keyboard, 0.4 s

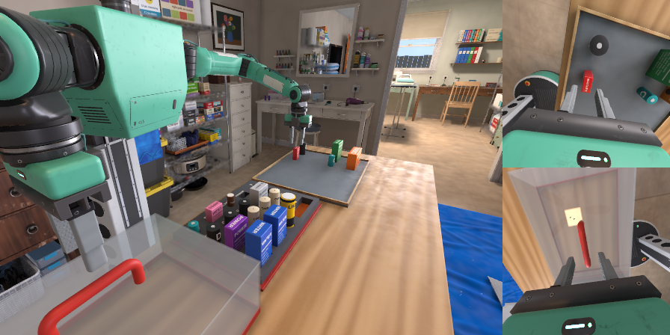R -203 198 226, 0 100 0, -85 0 53, 46. L 203 323 1064, -1 100 1, 88 1 -47, 36. Camera 608, 0 39 92, 100 1 0

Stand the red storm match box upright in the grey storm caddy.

L> d1 f3 w4
